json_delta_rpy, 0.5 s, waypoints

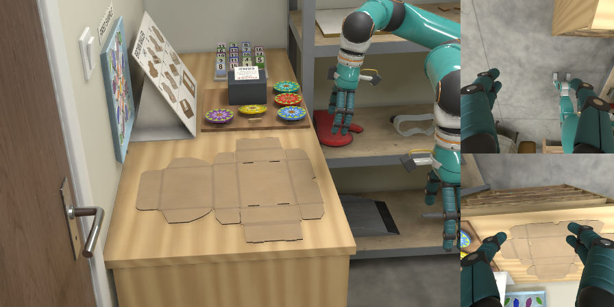R 559 -106 138, 18 1 -98, 0 100 1, 99, tips 0 -60 146, 12 56 147, -12 56 147. L 463 394 182, 0 0 -100, 0 -100 0, 116, tips 0 65 147, 12 -68 148, -12 -68 148. Base. Camera 820 1253 801, 0 -88 -48, -100 2 -4

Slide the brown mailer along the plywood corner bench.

{"right": {"position": {"x": 112.8, "y": -67.2, "z": -20.0}, "rotation": {"roll": 0.1, "pitch": -10.3, "yaw": -0.2}, "grip": 0.53, "thumb": {"thumb_x": 0.0, "thumb_y": 13.4, "thumb_z": 0.1}, "index": {"index_x": 0.0, "index_y": -21.2, "index_z": 0.1}, "middle": {"middle_x": 0.0, "middle_y": -21.2, "middle_z": 0.1}}, "left": {"position": {"x": 0.1, "y": -0.2, "z": 0.0}, "grip": 0.71, "thumb": {"thumb_x": 0.0, "thumb_y": -11.6, "thumb_z": -1.8}, "index": {"index_x": 0.0, "index_y": 18.3, "index_z": -1.7}, "middle": {"middle_x": 0.0, "middle_y": 18.3, "middle_z": -1.7}}, "base": {"forward": 0.0, "left": -0.2, "turn_left": 0.0}}
